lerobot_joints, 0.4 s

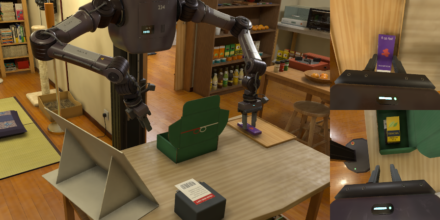R joints 45 67 -68 114 -61 -4 38, 380 -183 891, 1 43 -90, 100 -2 0, 30. L joints 55 63 -87 89 -53 -17 105, 459 349 795, 14 -1 -99, -9 -100 0, 45. Torso joints 799. Base. Camera 1417 -823 1494, -75 53 -40, 56 83 3
{"right_j1.pos": 44.8, "right_j2.pos": 67.2, "right_j3.pos": -67.6, "right_j4.pos": 114.3, "right_j5.pos": -60.9, "right_j6.pos": -3.7, "right_j7.pos": 38.1, "right_grip.pos": 27, "left_j1.pos": 55.2, "left_j2.pos": 62.8, "left_j3.pos": -86.6, "left_j4.pos": 89.5, "left_j5.pos": -53.5, "left_j6.pos": -17.3, "left_j7.pos": 104.9, "left_grip.pos": 40, "t1.pos": 799.0, "forward.pos": 0.0, "left.pos": 0.0, "turn_left.pos": 0.0}

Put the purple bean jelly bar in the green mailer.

{"right_j1.pos": 44.8, "right_j2.pos": 67.2, "right_j3.pos": -67.6, "right_j4.pos": 114.3, "right_j5.pos": -60.9, "right_j6.pos": -3.7, "right_j7.pos": 38.1, "right_grip.pos": 27, "left_j1.pos": 60.8, "left_j2.pos": 67.3, "left_j3.pos": -85.4, "left_j4.pos": 95.8, "left_j5.pos": -60.1, "left_j6.pos": -13.7, "left_j7.pos": 92.7, "left_grip.pos": 37, "t1.pos": 799.2, "forward.pos": 0.0, "left.pos": 0.0, "turn_left.pos": 0.0}
